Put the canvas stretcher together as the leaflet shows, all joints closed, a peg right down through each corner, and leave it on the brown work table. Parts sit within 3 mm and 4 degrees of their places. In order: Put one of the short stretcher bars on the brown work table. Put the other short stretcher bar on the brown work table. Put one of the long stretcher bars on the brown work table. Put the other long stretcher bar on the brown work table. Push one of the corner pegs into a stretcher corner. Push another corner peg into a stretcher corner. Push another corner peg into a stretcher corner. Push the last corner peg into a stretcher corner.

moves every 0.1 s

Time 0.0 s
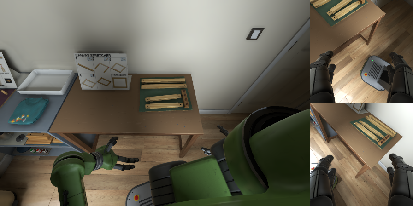C554 R578667310454561564566476571126t518426647i518574647m482574647r482426647e531627256 L465656292541581541574496432126t518574647i518426647m482426647r482574647e459632197 E481554

Lt500499500i500501500m500501500r500499500
R504500501t500506500i500494500m500494500r500506500 L500499500t500494500i500506500m500506500r500494500
R510500502t500512500i500489500m500489500r500511500 L500498500t500488500i500512500m500512500r500488500
R517499503t500511500i500489500m500489500r500511500 L500497500t500489500i500511500m500511500r500489500
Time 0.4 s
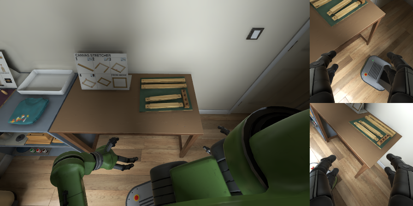C554 R580667310453561564566476571114t518435647i518565647m482565647r482435647e533627257 L465655292542581541574496432114t518565647i518435647m482435647r482565647e459632197 E481554

R521499503t500509499i500490499m500490499r500510499 Lt500491500i500511500m500511500r500489500
R521500503t500506500i500489500m500489500r500511500 Lt500494500i500511500m500511500r500489500
R518500503t500505500i500489500m500489500r500511500 Lt500495500i500511500m500511500r500489500
R511499502t500505500i500488500m500488500r500512500 Lt500495500i500511500m500511500r500489500
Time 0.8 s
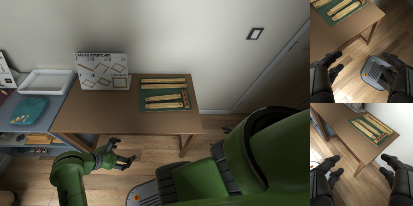C554 R588667312453561564566476571093t518443647i518552647m482552647r482448647e541627258 L465655292541581541574496432092t518556647i518448647m482448647r482552647e458632197 E481554

R505499501t500507500i500489500m500489500r500511500 Lt500493500i500511500m500511500r500489500
Rt500508500i500489500m500489500r500511500 Lt500492500i500511500m500511500r500489500
Rt500508500i500488500m500488500r500512500 Lt500492500i500511500m500511500r500489500
Rt500509500i500488500m500488500r500512500 Lt500492500i500512500m500512500r500488500
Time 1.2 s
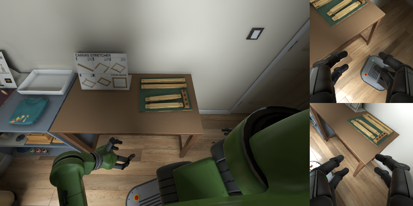C554 R589667312454561564566476571069t518453647i518538647m482538647r482462647e542628258 L465655292541581541574496432070t518547647i518461647m482461647r482539647e459632197 E481554

Rt500509500i500495500m500495500r500505500 Lt500491500i500505500m500505500r500495500
Rt500509500i500495500m500495500r500505500 L500501501500501500500t500491500i500505500m500505500r500495500
Rt500511500 L500503503500502500500t500489500i500504500m500504500r500496500
Rt500503500i500492499m500492499r500508499 L499506507500504500500t500497500i500508499m500508499r500492499
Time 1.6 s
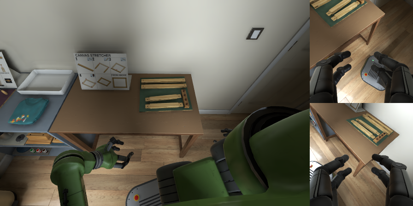C554 R589667312454561564566476571051t518465647i518532647m482532647r482468647e542628258 L465656293542581540572496431051t518535647i518468647m482468647r482532647e458632198 E481554

Rt500513497i500477494m500477494r500523494e500501500 L499509512500506500500t500487497i500523494m500523494r500477494e497499513
Rt500503500i500499500m500499500r500501500 L499511515500508499500t500498500i500501500m500501500r500499500
Ri500506501m500506501r500494501 L500511518501509499500t500498500i500494501m500494501r500506501
L500512520501510499500
